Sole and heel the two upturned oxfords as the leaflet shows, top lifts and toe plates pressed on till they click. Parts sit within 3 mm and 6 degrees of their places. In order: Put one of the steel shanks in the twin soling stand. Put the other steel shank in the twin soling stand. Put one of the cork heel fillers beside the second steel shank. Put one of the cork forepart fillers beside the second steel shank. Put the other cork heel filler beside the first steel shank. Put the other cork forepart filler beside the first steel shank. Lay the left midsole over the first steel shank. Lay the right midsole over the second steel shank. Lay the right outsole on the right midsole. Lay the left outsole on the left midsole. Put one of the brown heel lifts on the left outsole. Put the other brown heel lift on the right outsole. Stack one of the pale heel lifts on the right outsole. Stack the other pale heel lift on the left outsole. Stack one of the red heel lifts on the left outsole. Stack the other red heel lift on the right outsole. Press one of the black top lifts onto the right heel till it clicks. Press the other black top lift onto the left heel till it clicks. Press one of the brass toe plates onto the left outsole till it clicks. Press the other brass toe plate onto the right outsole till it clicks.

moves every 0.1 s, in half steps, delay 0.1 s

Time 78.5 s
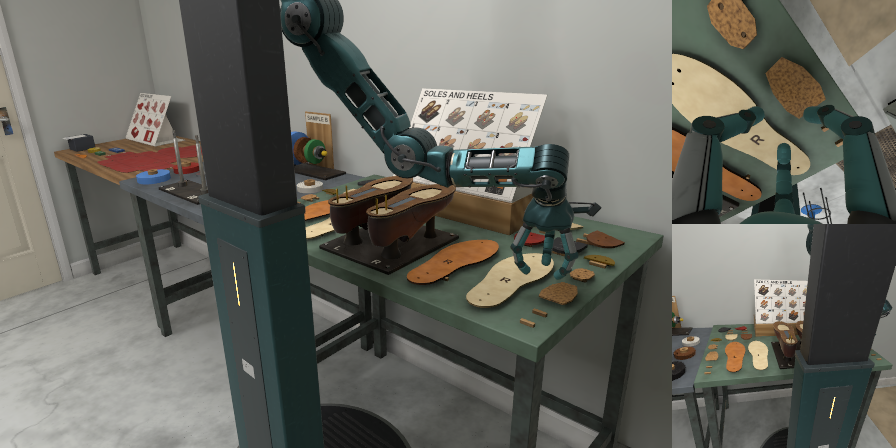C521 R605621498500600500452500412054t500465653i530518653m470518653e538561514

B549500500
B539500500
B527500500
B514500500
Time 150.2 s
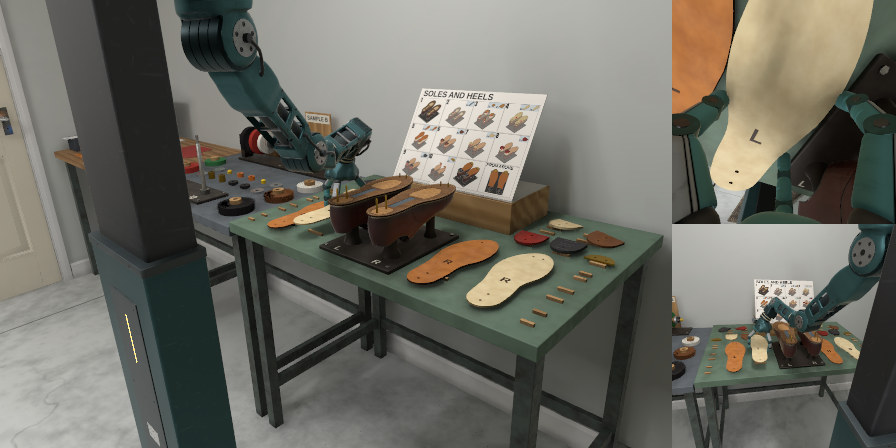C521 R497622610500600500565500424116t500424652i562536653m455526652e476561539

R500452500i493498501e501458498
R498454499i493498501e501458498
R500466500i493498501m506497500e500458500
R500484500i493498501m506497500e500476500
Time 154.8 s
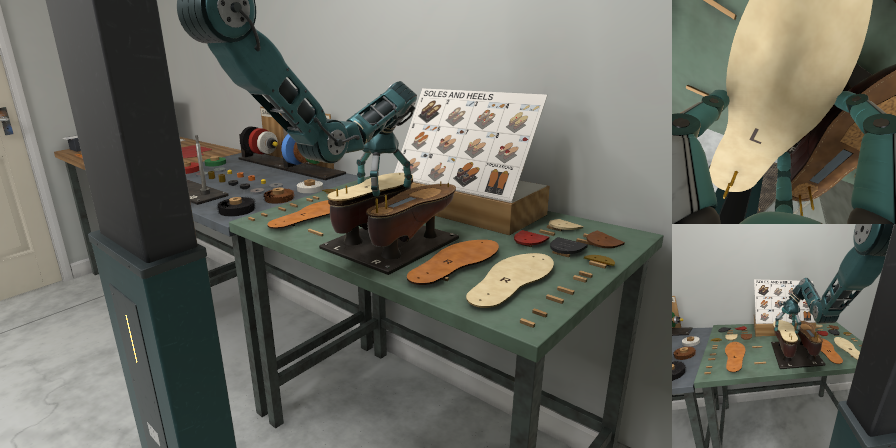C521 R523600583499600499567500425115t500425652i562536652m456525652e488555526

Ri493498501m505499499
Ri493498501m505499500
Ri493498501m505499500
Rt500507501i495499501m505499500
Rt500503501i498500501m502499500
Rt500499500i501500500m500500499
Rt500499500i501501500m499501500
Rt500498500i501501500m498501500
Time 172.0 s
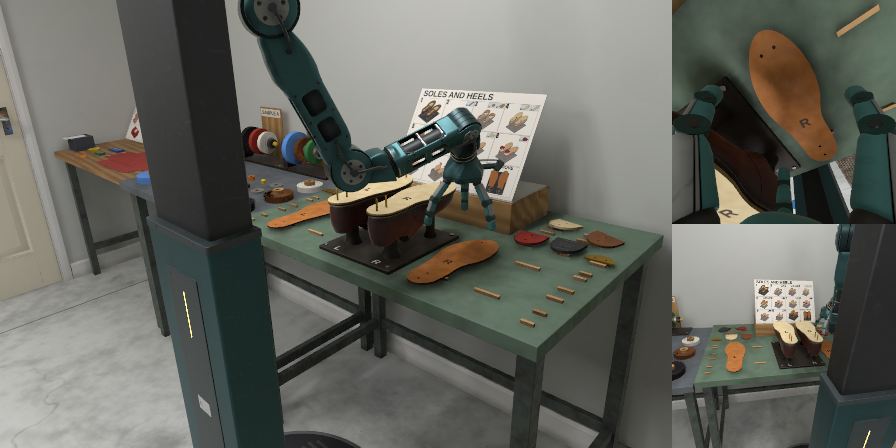C521 R568613546499600500468500405148t500415653i573542653m427542652e500568514

R500538500
R499516502
hold
hold
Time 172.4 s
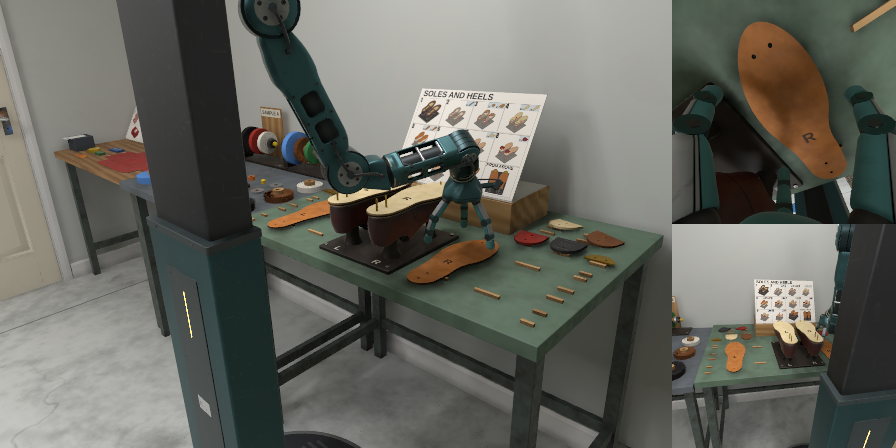C521 R568622546499600500468500405148t500415653i573542653m427542652e499569514

hold
hold
R499514498
R495528496501498498500
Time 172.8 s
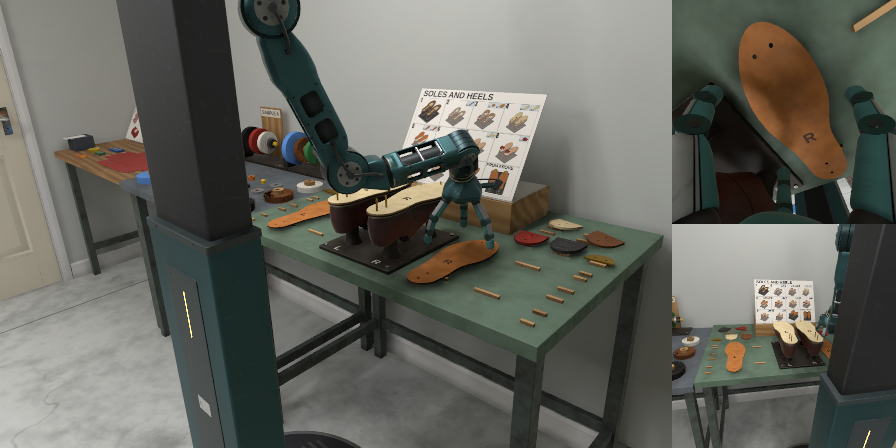C521 R568623546500600500468500405148t500415653i573542653m427542652e499569514

R495540496
R497546497
R499538498
R500526500
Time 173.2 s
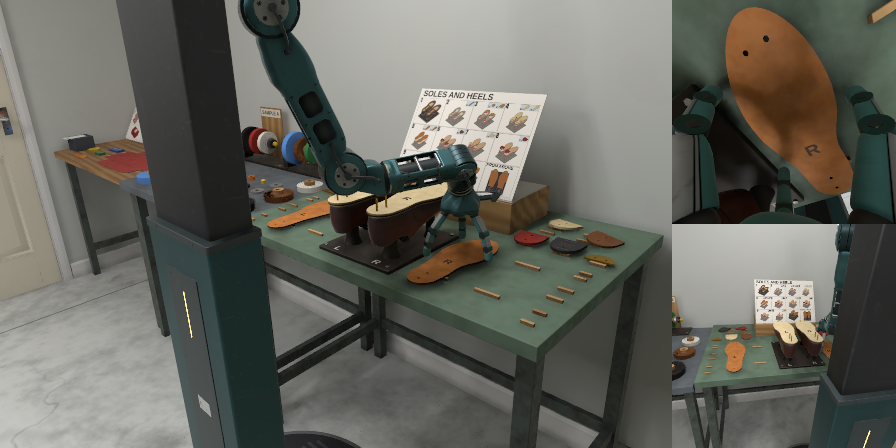C521 R567632545500600500468500405148t500415653i573542653m427542652e498569513

R500512500
R500504500
hold
hold
Rt500505500i496498500m505497501
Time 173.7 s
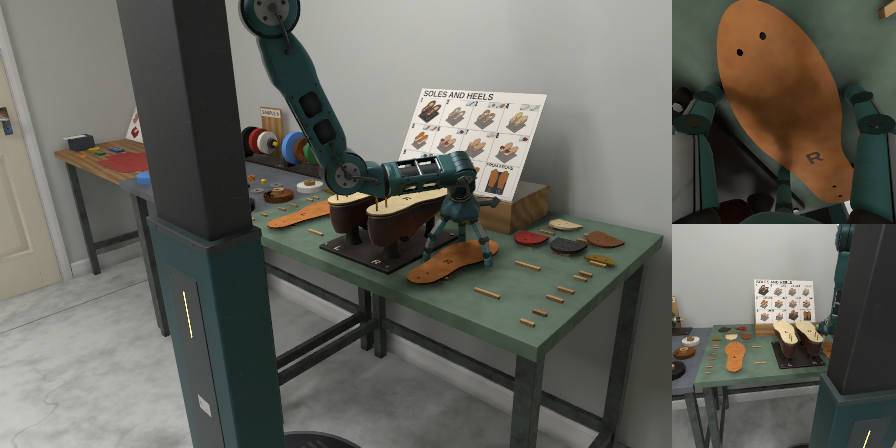C521 R567634545500600500468500405148t500415653i573542653m427542652e498569513

Rm505497501
Rm504497500
Rt500503499i497498499m503498499
Ri497498499m503498499
Rt500503500i497498500m504498500
Rt500503500i496498500m505497500
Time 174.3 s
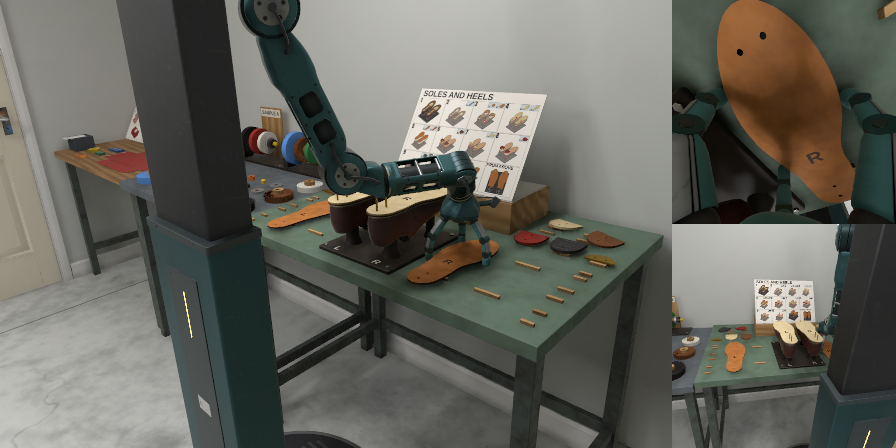C521 R567634545500600500468500405137t500422652i566538652m434538652e498569513

Rt500504500i499500500m500500501
Rt500504500
Rt500502501i495497501m506497501
Rt500504502i489494503m511494502
hold
R500496500m507496501
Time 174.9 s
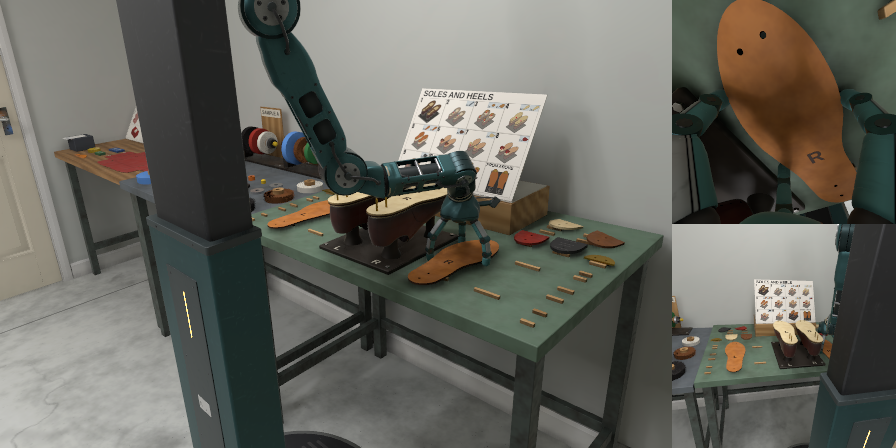C521 R567634545500600500468500405133t500425653i566538652m437536653e498569513

R500490500i491495502
R500478500m506497501
R500462500
R500456500
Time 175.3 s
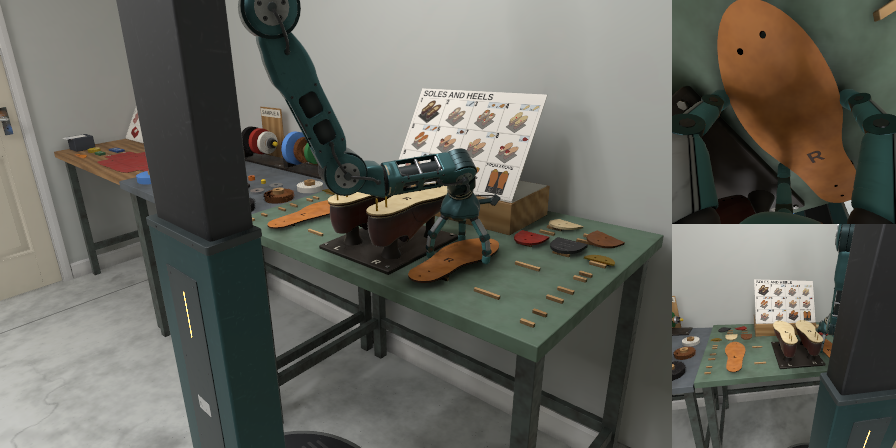C521 R567631545500600500468501405132t500425653i566538653m437536653e497569513

R500460500
R500474500
R500488500
hold
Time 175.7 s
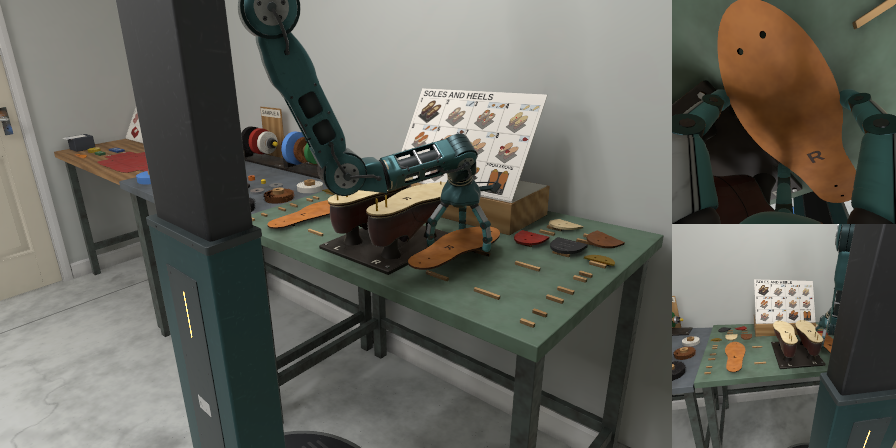C521 R567623545500600500468501405132t500425653i566538653m437536653e497569513

hold
R498486499
R495468496t501504500i492494502m507497501
R487440494498500499500t501504500i492494502m507497501
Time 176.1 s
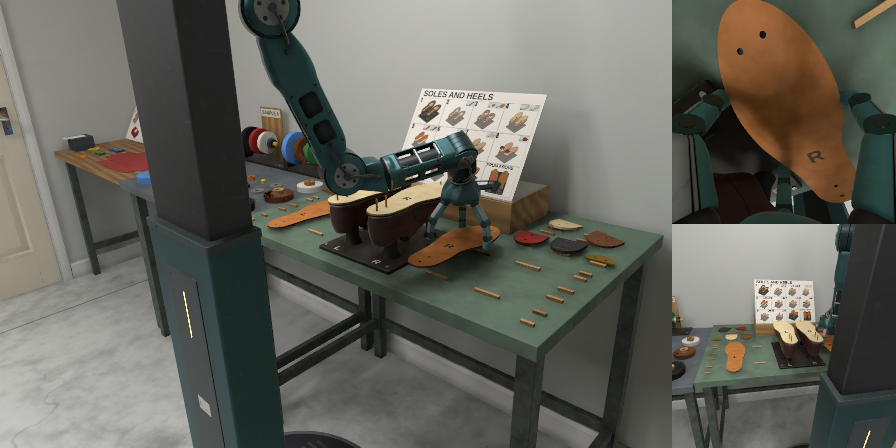C521 R567622545500600500469500405132t500425653i566538653m437536653e497569513

R482416490t501503501i492493502m507498501
R476398489t501503501i492493502m507498501
R475394486500498500500t501504501i492493502m506498501
R473402485t501504501i492493502m506498501
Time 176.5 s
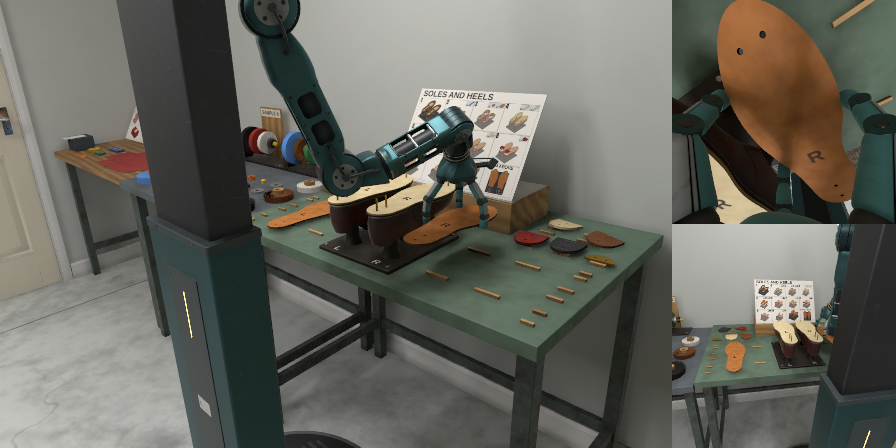C521 R563603543501600500469500405132t500425653i566538653m437536653e497569513

R473418485498498501500t501504501i492493502m506498501
R473448485t501503501i492493502m506498501
R477476487t501503500i492493502m506498501
R483494493t501503500i492493502m506498501
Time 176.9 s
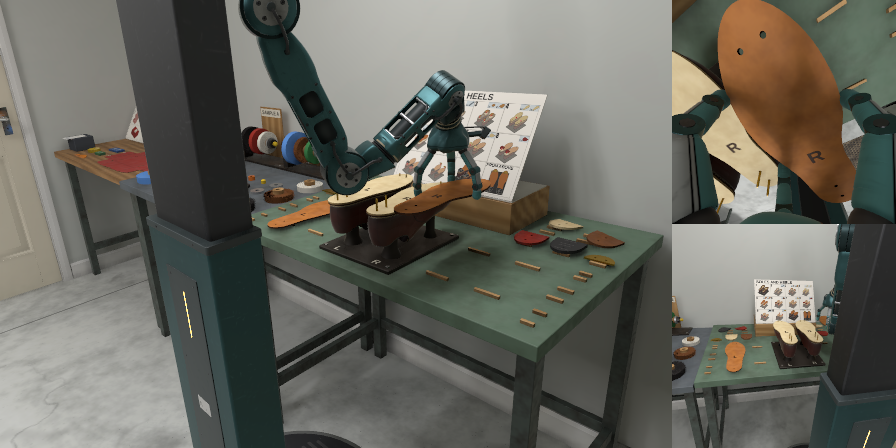C521 R557589540501600499470500405132t500425653i566538653m437536653e498569512

R494498498t501504500i492493502m506498501
Rt501504501i492493502m506498501
Rt501504501i492493502m507499501
R499500502t501503501i492493502m507499501
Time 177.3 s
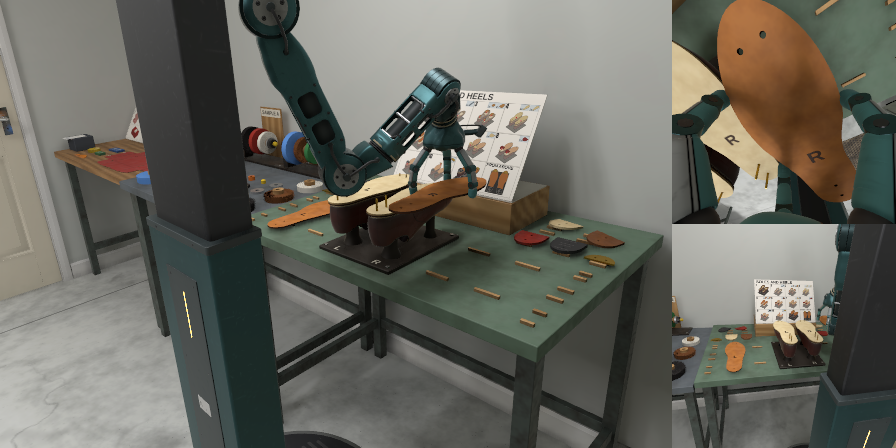C521 R556589539501600499470500405132t500426653i566538653m437536653e497569512

R496498511t501503501i492492502m507499501
R490498526t501503501i492492502m507499501
R482498553t501504501i492492502m506499501
R474500578t501504501i492492502m506499501
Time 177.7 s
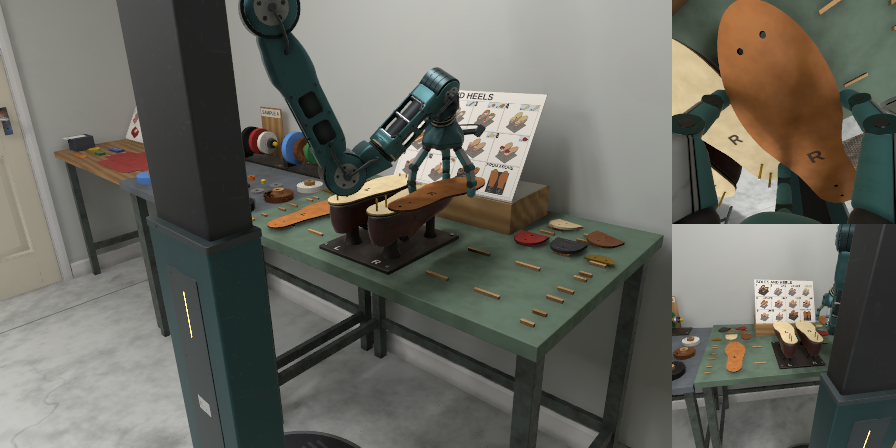C521 R555589543501600499470499405132t500425653i566538653m437536653e497569514

R469500595502498501500t501504501i492492502m507499501
R467502601t501503500i492492502m507499501
R469504593t501503500i492492502m507499501
R475506576t501503500i493492502m507499501
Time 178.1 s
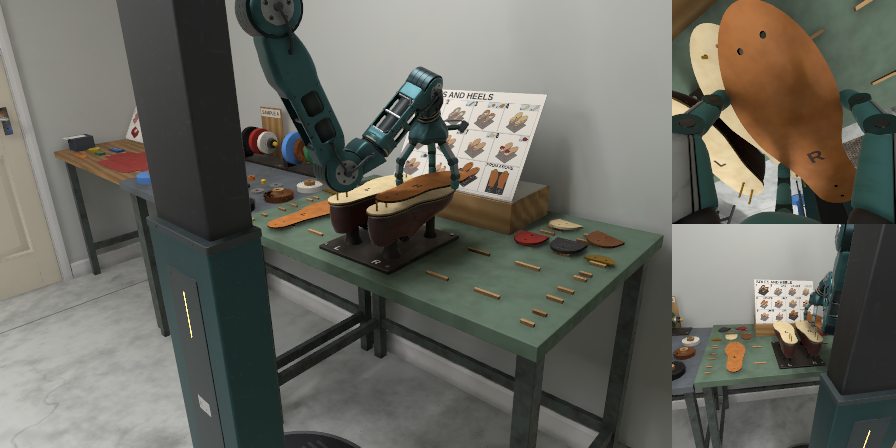C521 R549589560501600500471500404132t500425653i566538653m437536653e495569520

R485508548t501504501i493492502m507499501
R493512523t501504501i493492502m507500501
R498508508t501504501i493492502m507500501
Rt501503501i493492502m507500501
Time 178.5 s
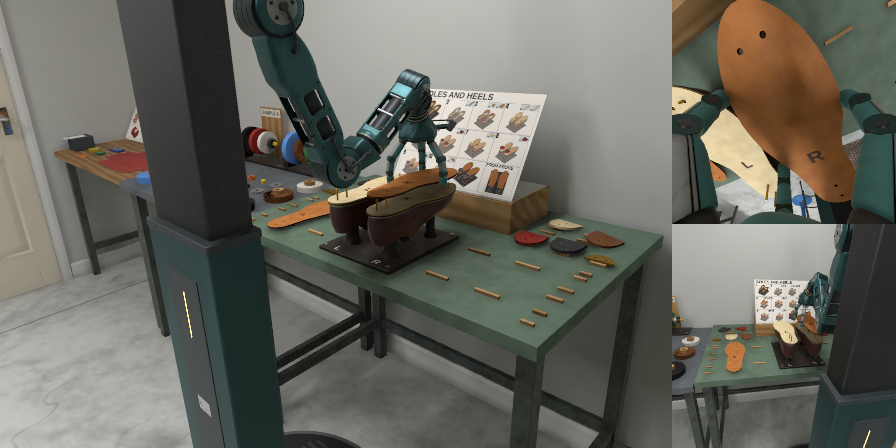C521 R546591572501600500471500404132t500426653i566538653m437536653e494569524

Rt501503501i493492502m507500501
Rt501503501i493492502m507500501
Rt501504501i493491502m507500501
R500502500500502500500t501504501i493491502m507500501
R500508500t501504500i493491502m507500501
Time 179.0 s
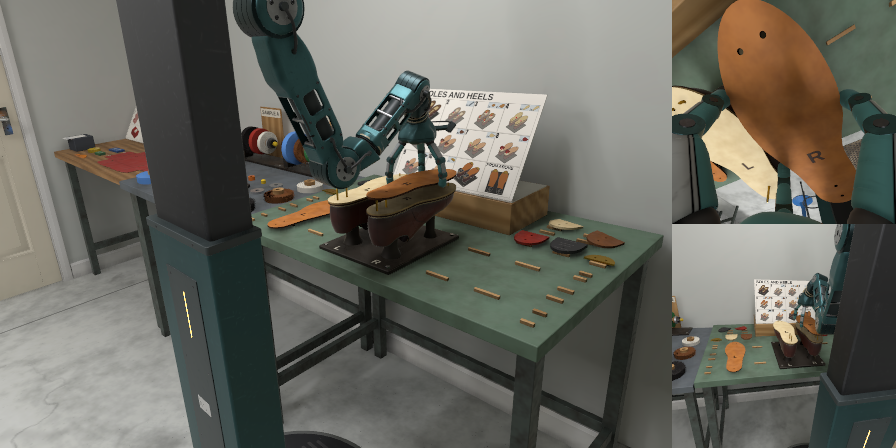C521 R546592572501600500470500405132t500426653i566538653m437536653e494569524

R500510500t501503500i493491502m507500501
R500512500t501503500i493492502m507500501
R500522500t501503501i493492502m507500501
R500530500t501503501i493492502m507500501
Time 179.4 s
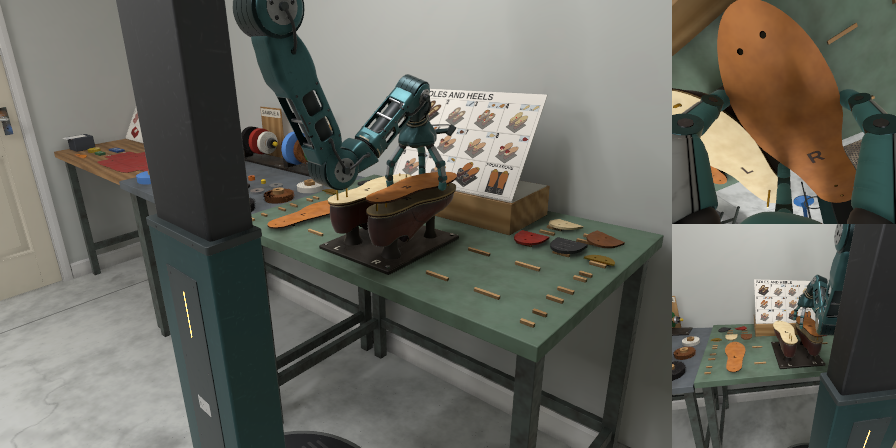C521 R546594572501600500470500405132t500425653i566538653m437536653e493569523

R500530500t501503501i493492502m507500501
R500522500t501504501i493492502m507500501
Rt501504501i493491502m507500501
Rt501504501i493491502m507500501
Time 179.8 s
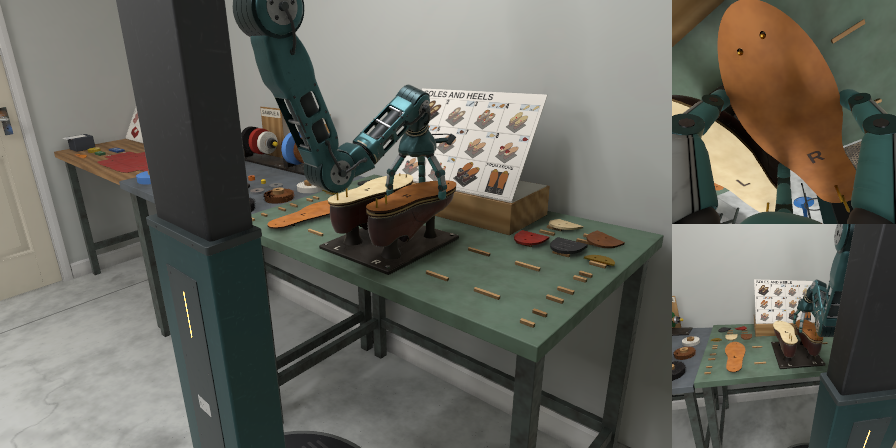C521 R546600572501600500470500405132t500426653i566538653m437536653e491570522

Rt501503501i493492502m507500501
Rt501503501i493492502m507500501
R500502500i495494502m505500501
Rt500501500i498498500m502500500
Rt500499500i501500500m499500500
Ri501501500m499501500
Rt500498500i501501500m498501500
Rt500497500i502501500m498501500
Rt500494500i504503500m494504500
Rt500493499i505503500m492504500
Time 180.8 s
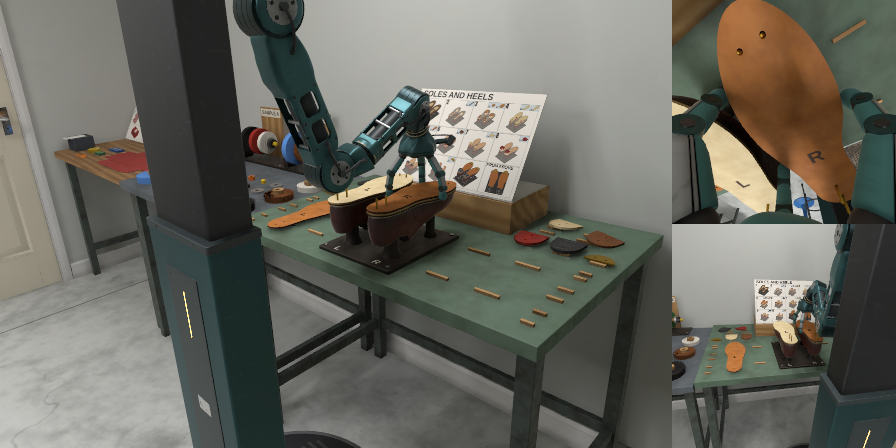C521 R546600572501600500470500405139t500422653i569540652m435538653e490570522

hold
hold
hold
hold
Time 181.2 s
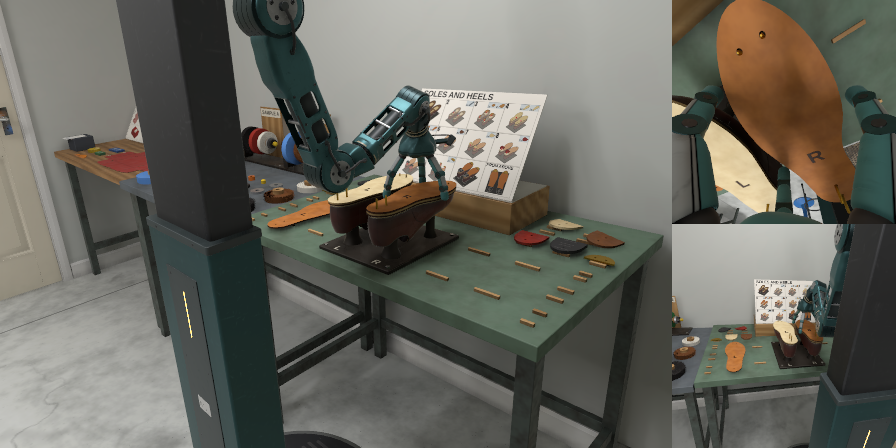C521 R546600572501600500470500405148t500416652i573542652m427542653e490570522

R500498500
R502484501501498498500
R509470505497494495500
R526460518491478481500
R543456532483460466500
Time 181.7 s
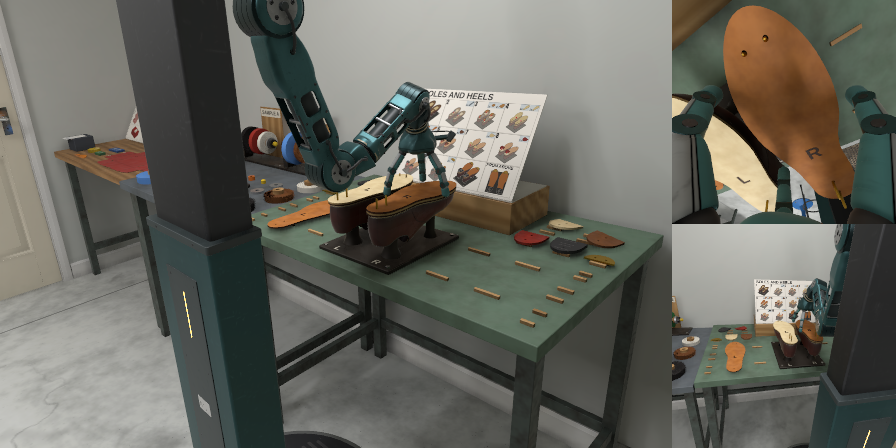C521 R547596573504600499473500404148t500416652i573542652m427542653e493569524

R556456549478446456500
R560456564474436448500
R556454576473430446500
R548452584471428445500
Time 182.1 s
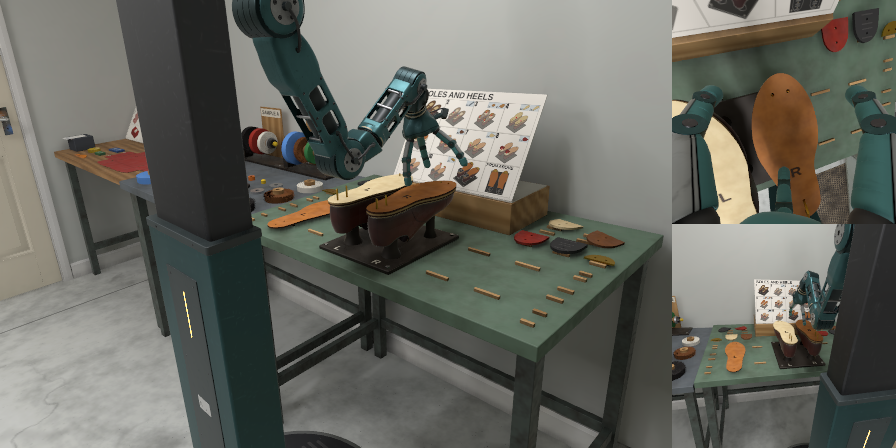C521 R560586584539592491512485402148t500416652i573542652m427542653e498564535

R534452592470428447500
R522452599470426447500
R508452605470426449500
R494454609469426451500
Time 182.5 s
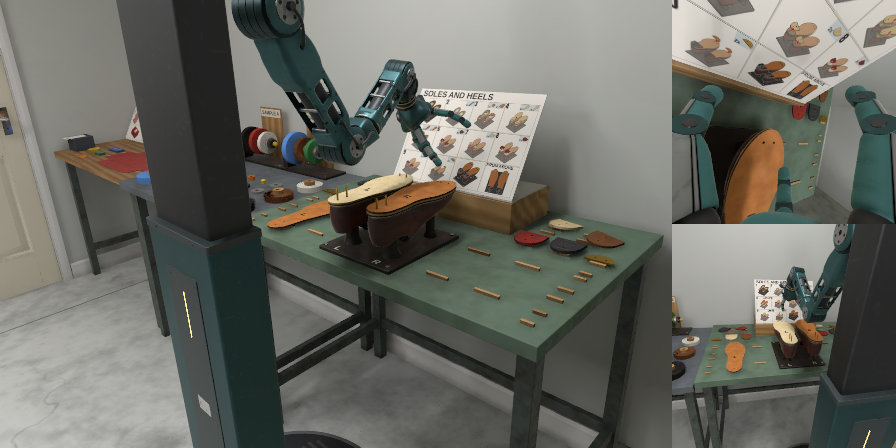C521 R568575604573568504548453426148t500416652i573542652m427542653e498559545

R479460611467426452500
R464466610466426454500
R448474609465424456500
R435482608465424456500
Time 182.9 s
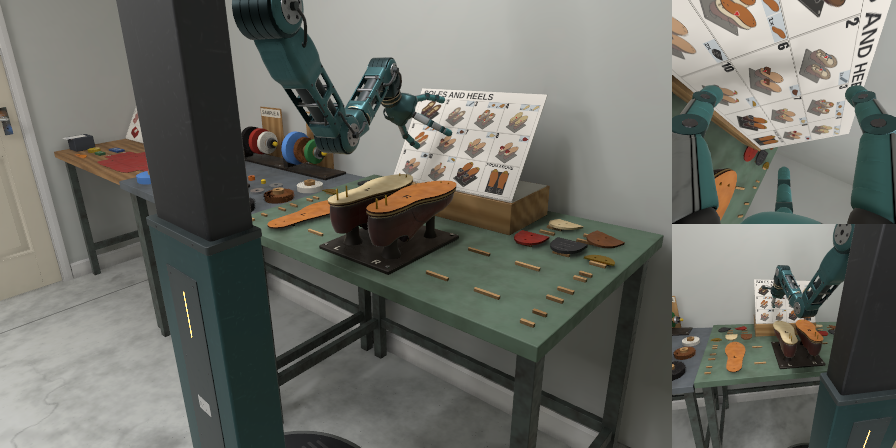C521 R562566628583545533554421471148t500416652i573542652m427542653e494555554

R421494599463424457500
R410504594460424459500
R399518584460424460500
R392526573459424462500
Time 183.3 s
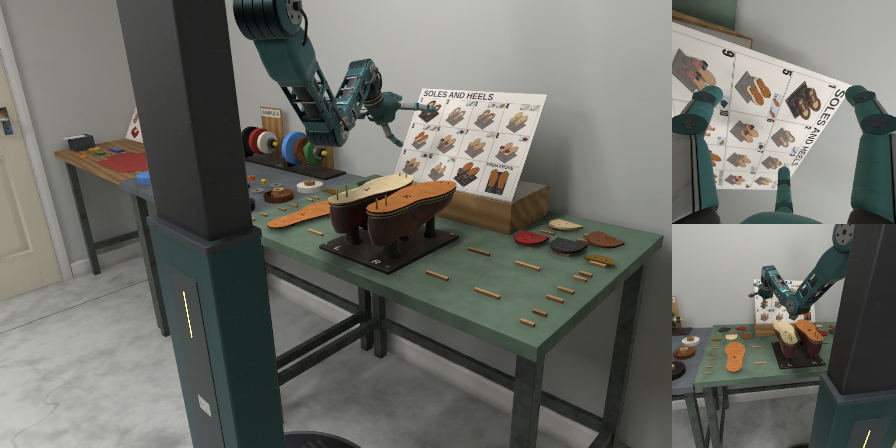C521 R545566650568535564529407520148t500416652i573542652m427542653e488553560

R386538559459424464500
R381548547458424466500
R379558532456424466500
R380564517454424467500
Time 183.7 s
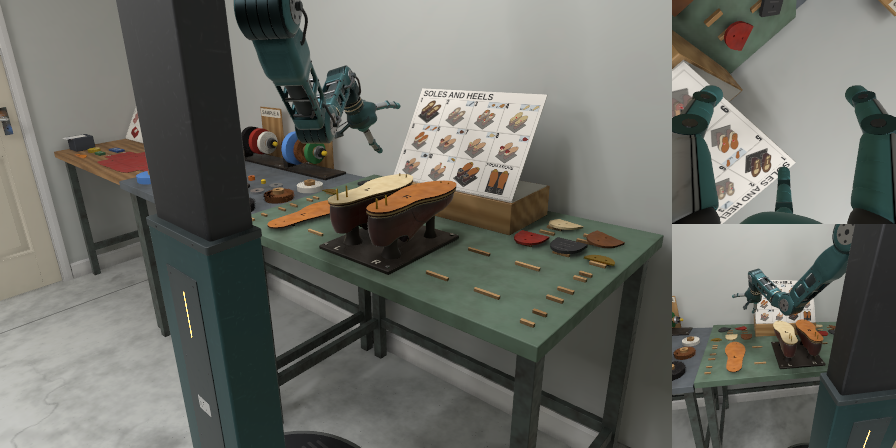C521 R520575663537544582484416552148t500416652i573542652m427542653e480552563

R381572499454424467500
R383578485453424469500
R390582468451426470500
R398582456449426470500
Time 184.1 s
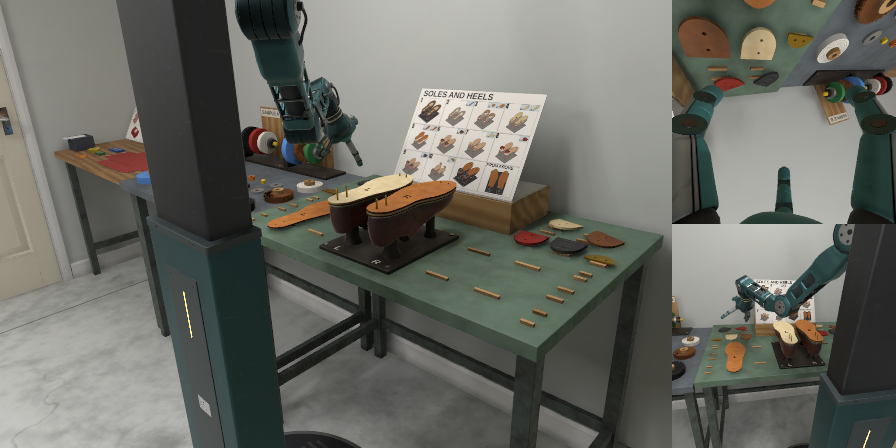C521 R494591662506567574436445554148t500416652i573542652m427542653e472553564

R409582443449426470500
R419580431448426471500
R430578420446428471500
R440572415446430471500
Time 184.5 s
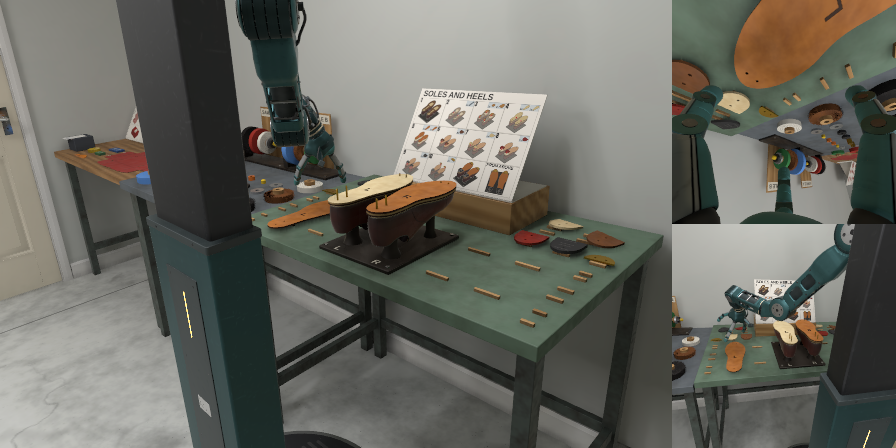C521 R475609648491590542405479524148t500416652i573542652m427542653e465554562

R456558418451438475500
R470544428458448481500
R482530449471464487500
R491518468482478490500
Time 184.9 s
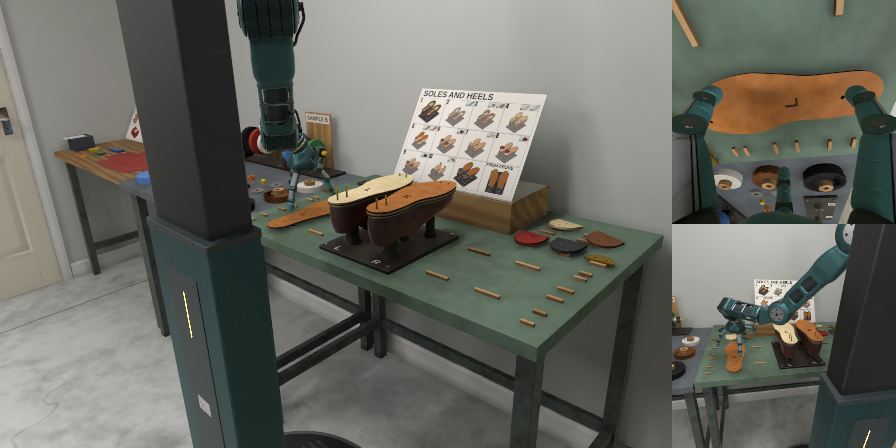C521 R466621631497600506401498486148t500416652i573542652m427542653e460556560

R496508486491488495500
R499502496
hold
hold
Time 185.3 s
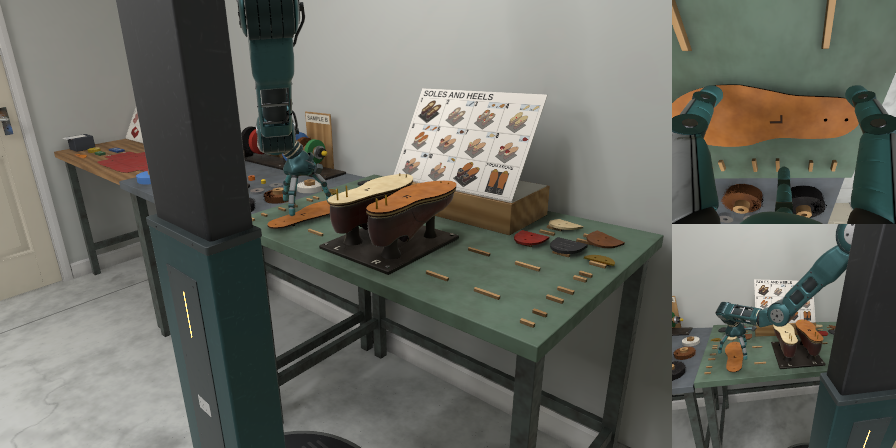C521 R465623628500600500402500478148t500416652i573542652m427542653e459556559

B501500500
B510500500
B525500500
B538500501
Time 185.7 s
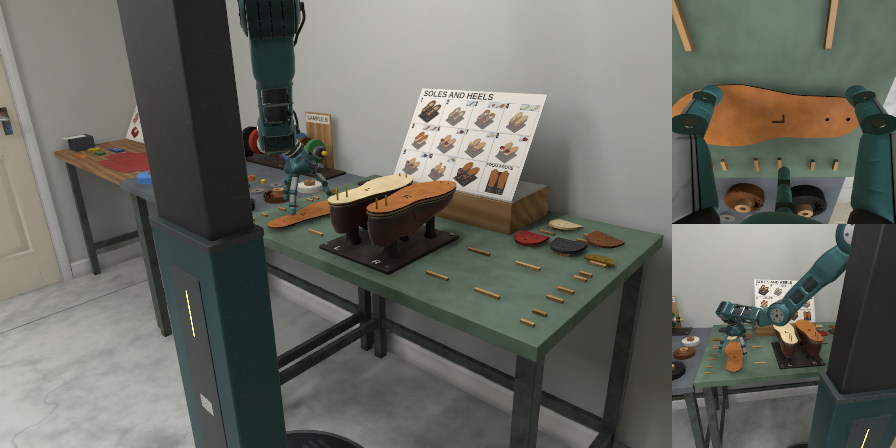C521 R467622629500600501402501479148t500416652i573542652m427542653e460556560

B542500501
B536500501
B521500500
hold
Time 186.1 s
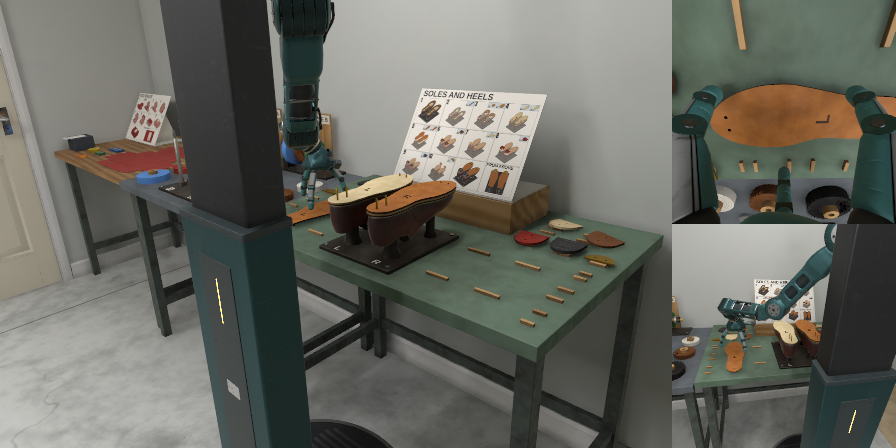C521 R480623642499600500402499479148t500416652i573542652m427542653e473556572

hold
hold
hold
hold
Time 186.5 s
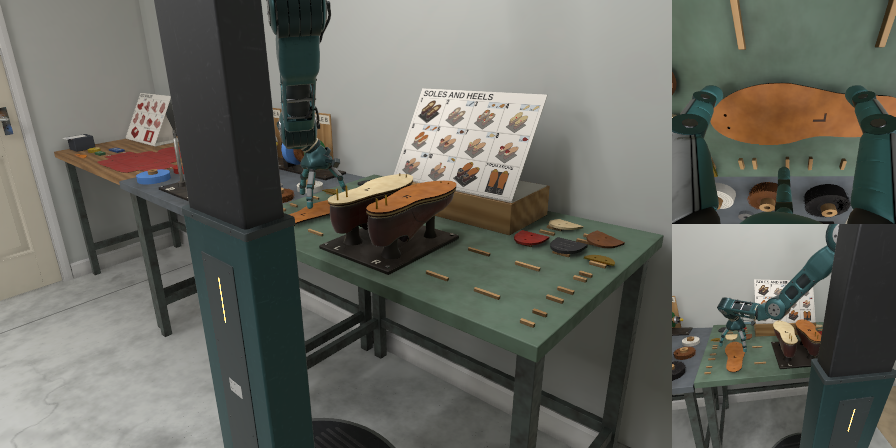C521 R478622640500600501402501479148t500416652i573542652m427542653e472556572

hold
hold
hold
hold
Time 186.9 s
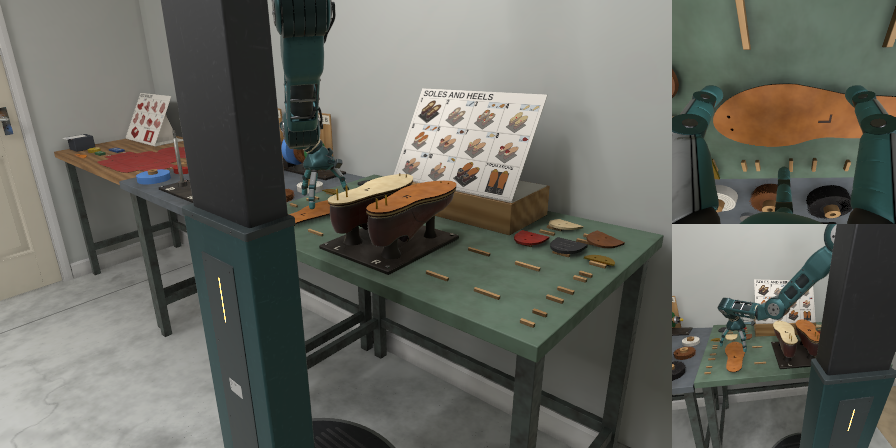C521 R479623641500600500402500479148t500416652i573542652m427542653e473556572

hold
R502514501
R502528499498498499500
R501540496498496499500
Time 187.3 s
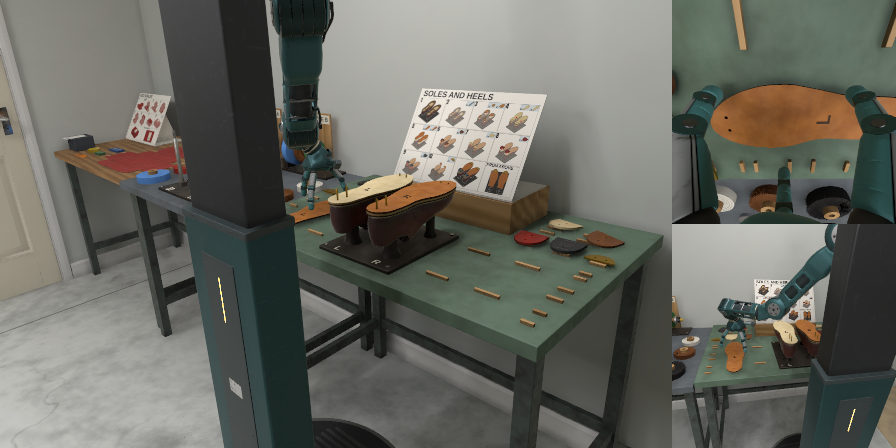C521 R479625640500600500402500478148t500416652i573542652m427542653e472556572

R499544498
R499538498
R500524500
R500512500
